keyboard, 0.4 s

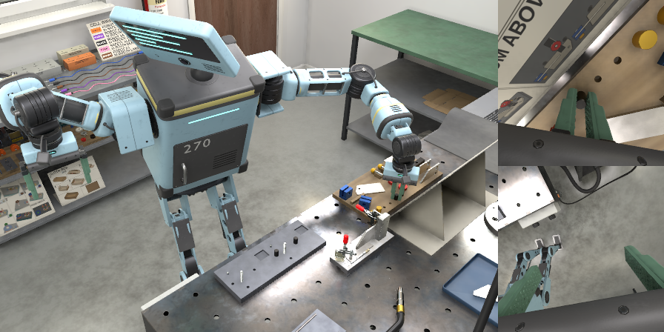R -451 700 884, 0 100 0, -88 0 -48, 110. L 492 1092 1291, 1 100 -1, -94 1 35, 13. Base. Camera 1125, -1 59 80, 100 2 0

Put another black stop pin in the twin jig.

L> r15 x13
